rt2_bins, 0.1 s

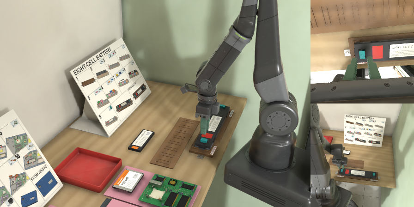R 305 39 93, 0 1 -100, 28 -96 0, 23. Base. Camera -291 1043 842, 56 -67 -49, -77 -64 -1

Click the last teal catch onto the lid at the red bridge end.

0 128 128 145 127 129 128 109 128 128 128
